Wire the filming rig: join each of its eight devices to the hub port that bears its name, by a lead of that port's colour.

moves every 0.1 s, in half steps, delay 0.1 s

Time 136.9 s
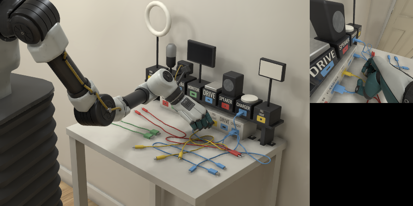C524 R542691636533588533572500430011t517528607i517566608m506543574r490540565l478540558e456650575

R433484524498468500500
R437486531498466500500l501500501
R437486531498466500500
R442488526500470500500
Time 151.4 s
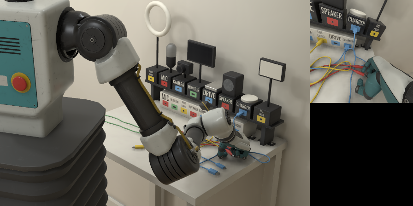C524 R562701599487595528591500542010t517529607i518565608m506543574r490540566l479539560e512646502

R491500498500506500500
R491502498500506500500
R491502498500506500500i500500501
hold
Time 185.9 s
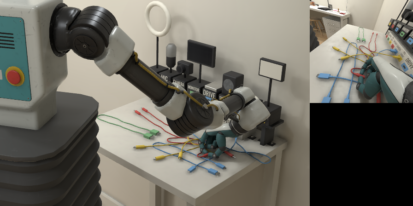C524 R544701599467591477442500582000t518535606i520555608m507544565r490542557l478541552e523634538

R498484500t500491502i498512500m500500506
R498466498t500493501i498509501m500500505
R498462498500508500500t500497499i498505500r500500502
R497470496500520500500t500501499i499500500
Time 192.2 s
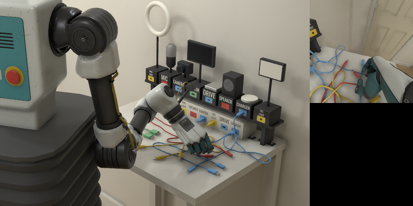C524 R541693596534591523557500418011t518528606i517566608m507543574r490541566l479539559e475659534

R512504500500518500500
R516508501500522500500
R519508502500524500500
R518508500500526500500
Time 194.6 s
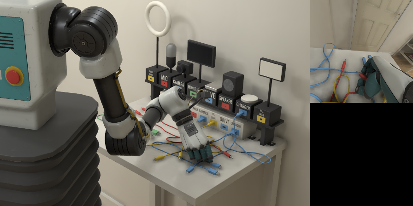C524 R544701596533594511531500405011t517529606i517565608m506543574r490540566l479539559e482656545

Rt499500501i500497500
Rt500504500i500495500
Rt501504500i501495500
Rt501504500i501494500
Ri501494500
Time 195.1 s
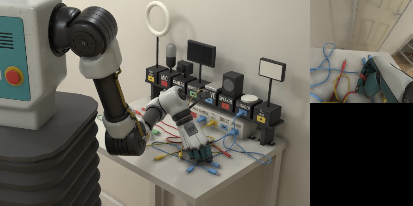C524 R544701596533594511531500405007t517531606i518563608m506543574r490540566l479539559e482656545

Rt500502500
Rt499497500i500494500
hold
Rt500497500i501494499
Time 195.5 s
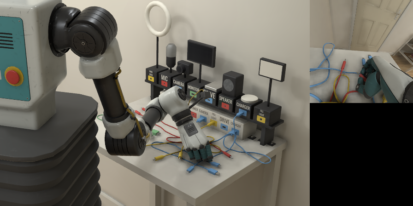C524 R544701595533594510531500405003t518533607i519559609m506543574r490540566l479539559e482656545

Ri501494499
Ri501494499
hold
Ri501495499
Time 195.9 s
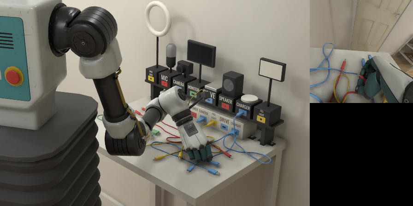C524 R544701595533594510531500405004t518530606i519554609m506543574r490540566l479539559e482656545

Rt500501500i500498499
Rt500507498i501493496m501500498r500500499l500500499
Rt501513495i502489493m501500497r500500497l500500497
Rt501515493i503486490l501500497
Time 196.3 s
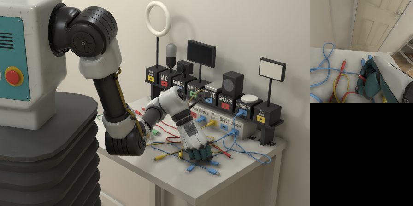C524 R544701595533594510531500405003t518530606i519553609m506543574r490541566l479539559e482656545

R496494501t501514493i503485490m500500497r500500497
R496482501m500500497r500500497l501501498
R498464500m500500497l500500498
R498450500500498498500t501508497i503488493m500500497r500500497l500500498
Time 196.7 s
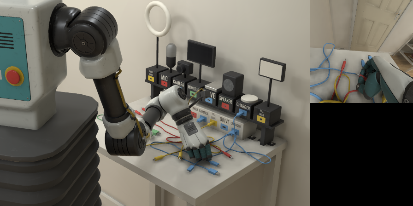C524 R544700596533594511531500405000t518535605i519553609m507544570r490540562l479540556e482656545

R498450498501488496500t501505498i502491495m500500497r500500497l500500498
R498462498503478493500m500500497l500501498
R500470498504472491500m500500497r500501497l500501498
R498474498504472489500m500500497l500501498
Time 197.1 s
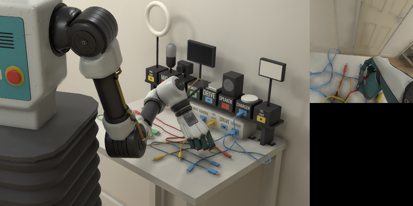C524 R544691596534593514538500408000t517535606i522553609m507544566r491540559l479540553e481656542

R498478498504474491500
R498484498505480493500m500501498r499501499l500501499
R500488500503488495500
hold
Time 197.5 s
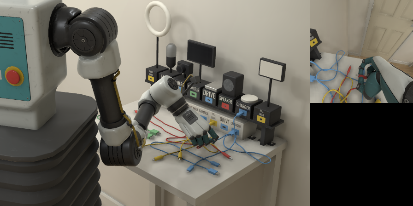C524 R544687596536590524555500416000t517535606i524552609m507544563r490541557l478541551e479658535

Ri497491494m500501500r500502499
hold
hold
hold
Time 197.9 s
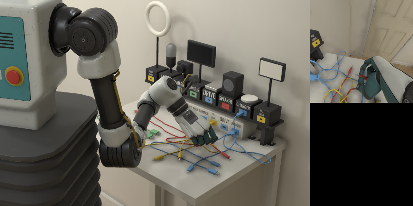C524 R544686596536590525556500417000t517535606i520553609m507545563r490543556l478542551e479658534

hold
hold
B502504500
B508514500
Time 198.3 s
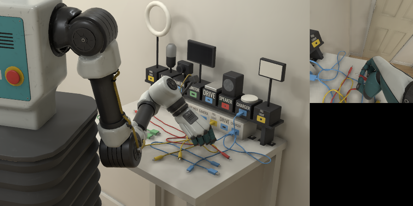C524 R544686596536590525556500417000t517534607i519553609m507545563r490543556l478542551e479658534

B515528500
B522540500
B525547501
B526549501
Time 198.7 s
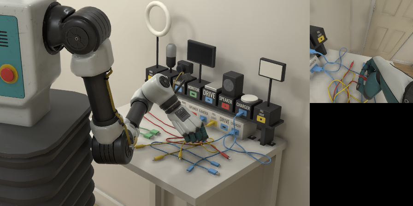C524 R536686603536590525556500417000t517534606i519553609m507545563r490543556l478542551e469658543

B524545500
B520536500
B512522500
B504508500
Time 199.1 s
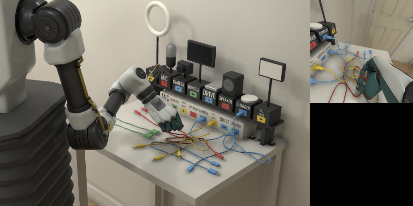C524 R518686620537590524556499417000t517534606i519553609m507545563r490543556l478542551e454658557

hold
hold
hold
hold
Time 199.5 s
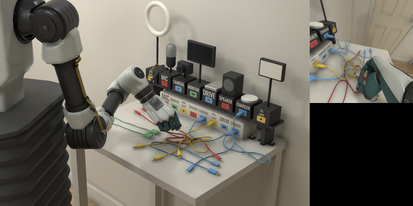C524 R518686620536590525556500417000t517534606i519553609m507545563r490543556l478542551e453658558

hold
hold
hold
hold
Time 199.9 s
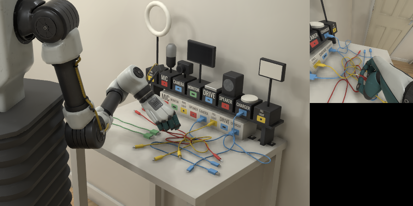C524 R517686621536590525556500417000t517534606i519553609m507545563r490543556l478542551e452658559

hold
hold
hold
hold
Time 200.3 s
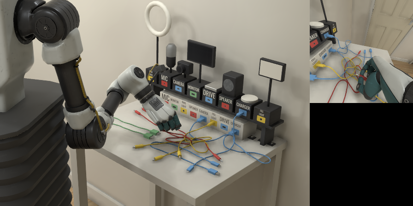C524 R518686620536590525556500417000t517534606i519553609m507545563r490543556l478542551e453658558

R502500520502496498500
R509504543502492498500
R513506565502488498500
R516508578503486495500
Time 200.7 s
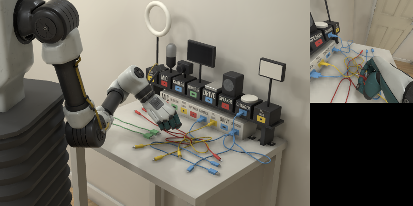C524 R519687625536589526559500419000t517534606i519553609m507545563r490543556l478542551e452658562

R518510588505484495500t500507496
R519512592505484495500t500508495i502489493
R522514585503486495500t501510494i503488492
R526516574504488497500t502511494i502487492
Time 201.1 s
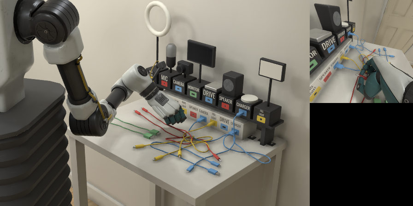C524 R523690643536588532567500426000t516535606i519553609m507545563r490543556l478542551e453655575

R528518557t503512493i503486491
R531520541t503513492i504484489
R529514531
R526506525
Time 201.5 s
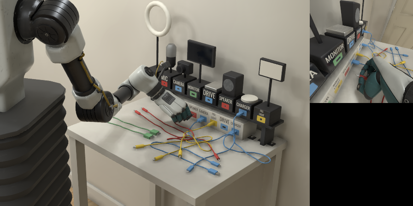C524 R529695656535587535571500430000t516535606i519553609m507545563r490543556l478542551e457650586

R513498514
Rt502509495i502488493
Rt502506496i502492495
hold
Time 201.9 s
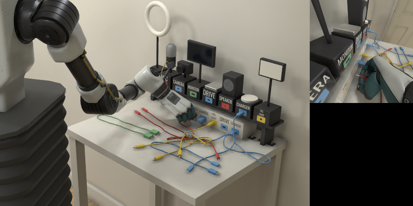C524 R533696660535587535571500430000t516535606i519553609m507545563r490543556l478542551e459647591

Ri500492495
hold
R498496500
R496496501
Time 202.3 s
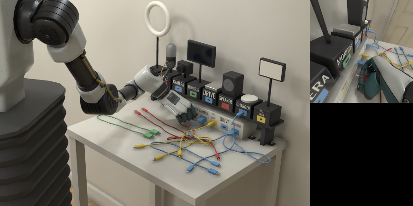C524 R533696660535587535571500430000t516535606i519553609m507545563r490543556l478542551e459647591

hold
hold
hold
R502498498496502499500
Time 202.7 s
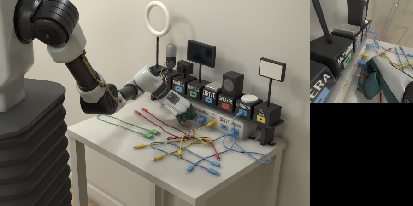C524 R532696660535587535571500430000t516535606i519553609m507545563r490543556l478542551e459647591

R506502499492504500500
R508502500490506500500
R506498501492504500500
R504496501
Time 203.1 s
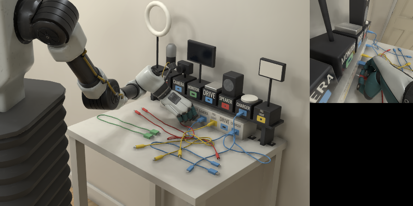C524 R534697660536589529569496428000t516535606i519553609m507545563r490543556l478542551e460644594

R505496503
R505494505
R506492507
hold
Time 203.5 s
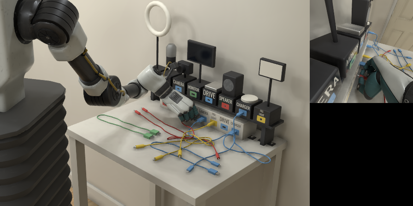C524 R535697661536589528569495428000t516535606i519553609m507545563r490543556l478542551e461642597

Rt501507496i502490494
Rt502508495i502488493
Rt502510494i502487492
Rt503511493i502486491
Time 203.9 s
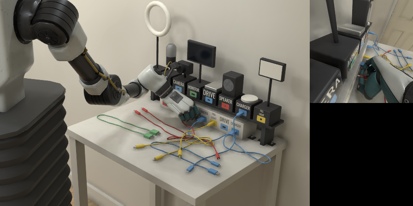C524 R536697661536589528569495428000t516535606i520553609m507545563r490543556l478542551e461642598

Rt503512493i502485491
R499494504t503513492i502485490
R501494506
R504494507
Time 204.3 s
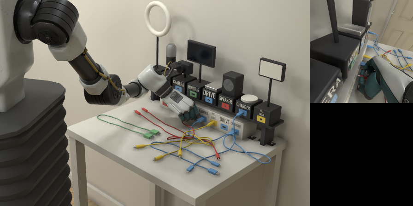C524 R536697661536589528569495428000t516535606i519553609m507545563r490543556l478542551e461642598

R506492509502500498500
hold
R504494507
hold
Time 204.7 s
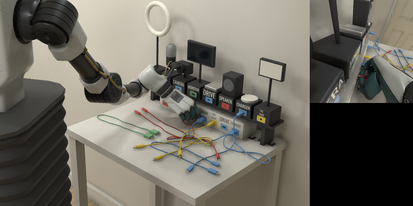C524 R536696662537589528568495427000t515535606i519553609m507545563r490543556l478542551e461641599

hold
R500496502t503509495i502489494
R498496500t501503498i501496498
Rt500499500i500501500
R498496498t500496501i500503500
R490496490502502502500t500494501i500506499m500500501
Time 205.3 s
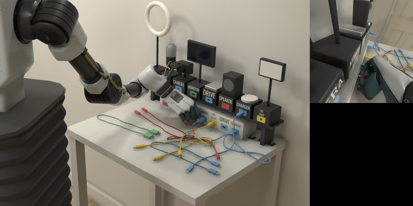C524 R536696662537588528569495427000t515535606i519554610m507545563r490543556l478542551e461641598

R479498480507502503500t501489500i499513498m500499505r500499502l500499501
R473500477507502503500t501493500m500499506r500498506l501498505
R473500479505502503500t502499500i499508500m500500506r500498504l500498504
R483500485i498504500m500500506r500498506l501498504
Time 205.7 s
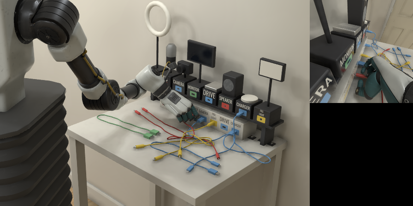C524 R533696659536588531568498426014t516525606i519564607m507544567r490542558l478541552e459645593

R493498495502500500500t501503500i499499500m500499505r500499505l501498503
Rr500499505l501499503
Ri500498500m499499502r500500502
R498496498t500504500i500495500r500500502l500501502
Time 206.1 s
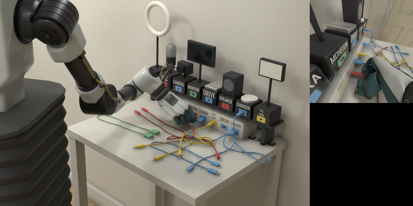C524 R531697657536588532567500426012t517528607i517567608m507544573r490540565l479538557e458647591

R499496496500496500500r500500501
R501496496500492500500i500495500
Rt501502500i501495500
R500496498t501502500i501495500
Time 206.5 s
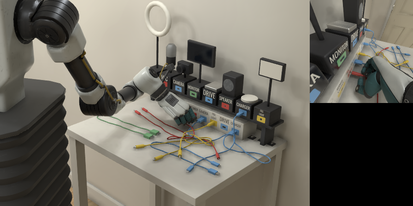C524 R531697657535588533569500428007t517531607i518563608m506543574r490540566l479539559e458648589

Rt500502500i501495500
Rt500503500i501495500
Rt499503500i500495500
Rt500503500i500495500
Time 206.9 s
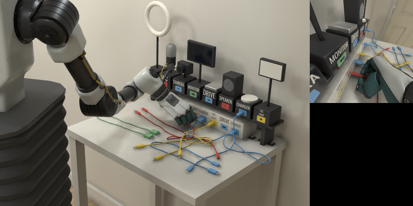C524 R532697657535588533570500429001t518534607i519557608m506543574r490540566l479539559e458648589

Rt500503500i499500500
Rt501501498i501497498
R498494502500504500500t501506496i502493495m500501498r500500497l500500498
R497492507498506500500t501509493i502488492m501500497
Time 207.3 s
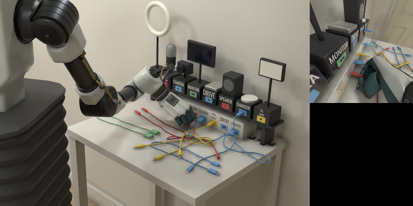C524 R532697657535588533570500429000t517536607i519555608m506543574r490540566l479539559e458648589

R498492511498506500500t501511494i502489493r500500497l501500497
R503490514500502500500t502513493i502487492m500500497r500500497l501501497
R508490517t502514492i502486491m500500497r500500497
R510492516i503485491m500500497r500500497l500500498
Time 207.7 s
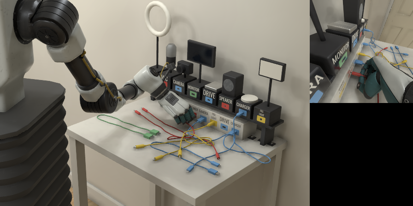C524 R531697658535588531567499426000t517537605i519553606m507543571r490540563l479539556e459646592

R510492516m500500497r500500497l500500498
Rt503514492m500500497l500500498
Rm500500497r500501497l500501498
hold
